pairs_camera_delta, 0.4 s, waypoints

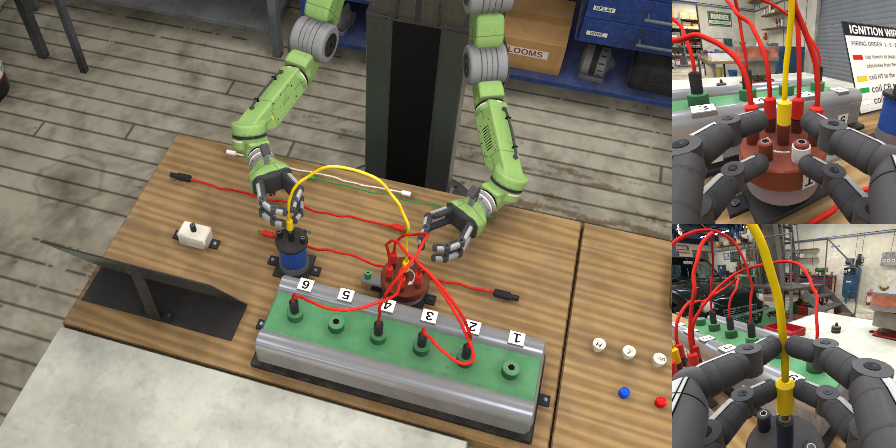R -100 -19 1594, 39 73 -56, -92 30 -24, 1, tips 19 -8 145, 18 9 145, -18 12 145, -18 -12 145. L 202 46 1628, -74 55 -39, -68 -57 46, 23, tips 19 19 147, 18 -20 147, -18 -19 147, -18 19 147. Base. Camera 2252, -2 -61 -79

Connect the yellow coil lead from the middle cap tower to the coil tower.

R: position x=+0 y=+3 z=+4 rotation rx=+0.1 ry=+0.0 rz=+0.0 grip=-1 thumb thumb_x=+0 thumb_y=+28 thumb_z=-18 index index_x=+0 index_y=-40 index_z=-30 middle middle_x=+0 middle_y=-43 middle_z=-30 ring ring_x=+0 ring_y=+42 ring_z=-30 | L: position x=+0 y=+0 z=+0 grip=-1 thumb thumb_x=+0 thumb_y=+0 thumb_z=+0 index index_x=+0 index_y=+0 index_z=+0 middle middle_x=+0 middle_y=+0 middle_z=+0 ring ring_x=+0 ring_y=+1 ring_z=+0 | base forward=+0 left=+0 turn_left=+0.0
